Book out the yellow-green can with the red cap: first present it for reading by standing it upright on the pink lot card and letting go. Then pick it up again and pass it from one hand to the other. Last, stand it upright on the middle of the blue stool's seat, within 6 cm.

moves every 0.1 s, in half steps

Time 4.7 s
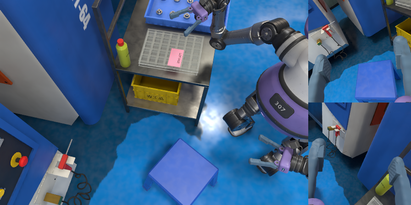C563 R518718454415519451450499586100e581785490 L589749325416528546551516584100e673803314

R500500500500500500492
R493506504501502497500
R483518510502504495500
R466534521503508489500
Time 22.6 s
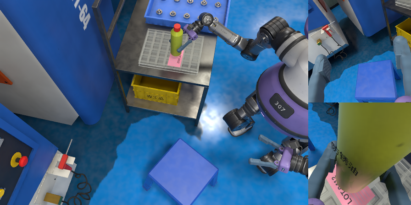C563 R518791484423543453448500585062e627803484 L589749325416528546551516584100e673803314

hold
hold
R504498486500496500500 L497498506499502498492
R510498469500490500500 L492498514498504497500
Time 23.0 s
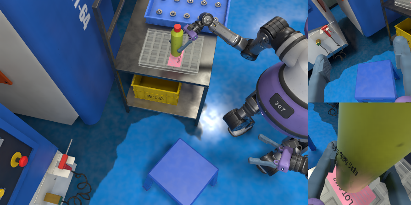C563 R518790482424543451446500584062e627803484 L588748326416529547552516584100e672802313

R518498446500482500500 L484496520496506493500
R524496425500474500500 L480496530492508490500
R528496411500468500500e502504492 L474494540490510487500
R531496405498466501500e497504490 L469492547491512484500
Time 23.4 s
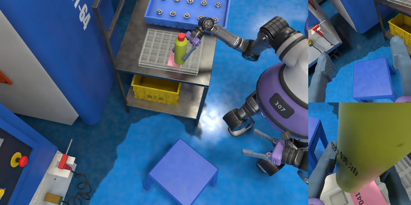C563 R524790465435543437430500571062e628804483 L583747334422539550559516579092e665798310

R532496402500466500500e496504493 L466490551490514483500
R532496402499466498500e493502495 L465490552489514484500
R532496402499464498500e488502495 L465490552489514484500
R532496402500464500500e483502494 L466490553489516485500e440452490
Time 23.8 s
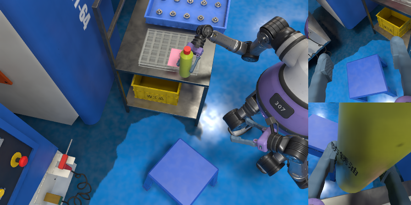C563 R531790443454543422414500551062e627804481 L575745345434552554569514571092e650789308

R532494402498466501500 L466492553489516485500e445446480
R534494401498466501500 L467494553490514483500e450438475
R533496404500466500500 L467494553490514483500e451436482
R533496404500466500500 L465494552489514485500
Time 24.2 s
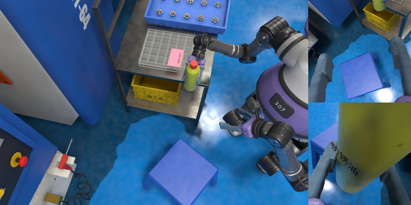C563 R538789421475543413404500528062e622805479 L567744357448565556578510561092e638776304

R533496404499466498500 L465498552489514485500
R531494405499466498500 L466500553490514483500e454438507
R531494405500466500500 L467504553490514483500e459440509
R532496406500466500500 L469508547489514485500
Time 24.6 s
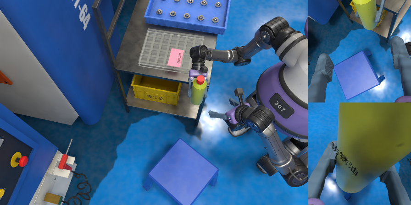C563 R545788400498543410400500502062e612805475 L560745368463575555585504552092e627763307

R531496412498468501500e453502460 L476514543491512489500
R525496422498472501500e458502457 L484518532494510490500e481474515
R520496441500478500500e467500466 L490516519496506493500e489478501
R513496461500486500500 L494512510498504497500e495484496
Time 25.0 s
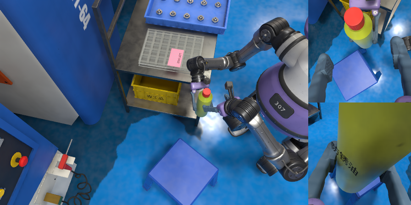C563 R550788385516543411401500483062e603806467 L556748375472580553589500546092e622756311

R506498483 L497506506
R502498495 L498502501500500500500
hold
hold
L498512508
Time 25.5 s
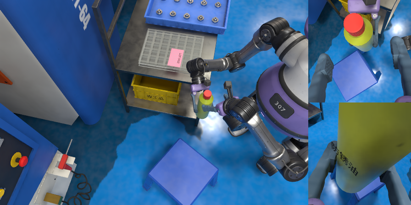C563 R551788383517542411402500482062e602805465 L556749375473580553589500546092e622755310

L492528518
L484548532
L479562541
L477566545
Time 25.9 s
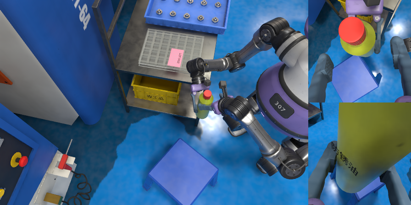C563 R551788383517542411402500482062e602805465 L553759382473580553589500546092e622759314

L479562541
L484548532
L489532522
L496514509
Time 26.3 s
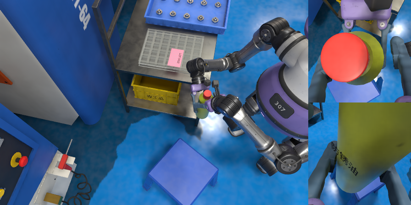C563 R551788383517542411402500482062e602805465 L549769389473580553589500546092e622763319

L499504503
hold
L500500500500500500460
L502500499500500500460
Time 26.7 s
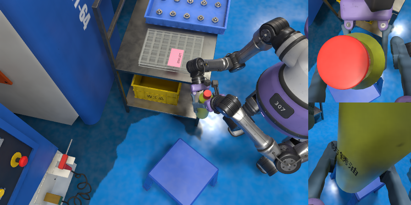C563 R551788383517542411402500482062e602805465 L549770389473580553589500546087e622763319

L502500499500500500460
L500500500500500500467
hold
hold
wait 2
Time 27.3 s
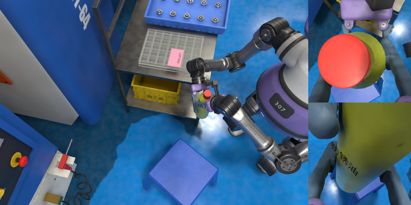C563 R551788383517542411402500482062e602805465 L549770389473580553589500546064e622763319

R500500500500500500530
hold
hold
L500496500
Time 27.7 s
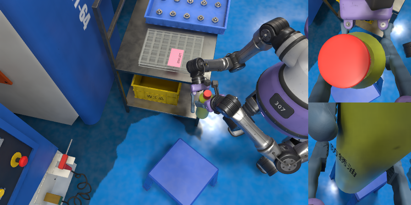C563 R551788383517542411402500482092e602805465 L549770389473580553589500546064e622763319

R499498507 L501496493
R496492518 L497498479
R493482536 L493506458500498500500e509508483
R488472557 L487520441500496500500
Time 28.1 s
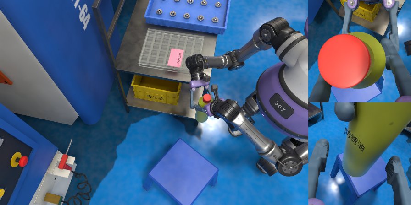C563 R550785389516542411402500482092e601805468 L548772383472580553589500546064e623764317

R488468569 L482536430500490500500
R487466571 L478552428500480500500
R488470561 L474562430500474500500
R492480543 L475570434500470500500
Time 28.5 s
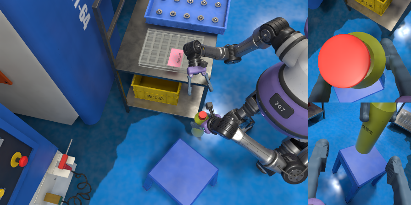C563 R547778403516542411402500482092e599802476 L543784367464580548580500560064e629769310

R496488525e494490522 L475574438500468500500
L475576443498468501500
L474578446498468501500e526532501
R500500500 L475580447500468500500e523532508
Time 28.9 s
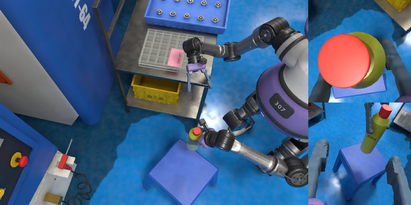C563 R547777406517542411402500482092e598800479 L537802355454580538564500577064e635776308

L478582448500468500500
L478582448500468500500
L477582451500468500500
L479584454500468500500
